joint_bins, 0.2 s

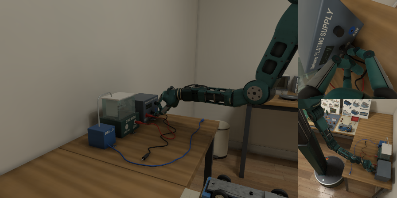R joints 32 11 76 -102 20 -79, 584 -240 45, 67 -16 -72, -70 17 -69, 17, tips 0 29 106, 8 5 149, -10 6 150. Torso joints 702. Base. Camera 373 749 354, 24 -94 -23, -97 -25 -1

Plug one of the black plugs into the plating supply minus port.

128 128 128 128 128 128 4 128 128 128 128 128 128 128 128 128 128 128 128 128
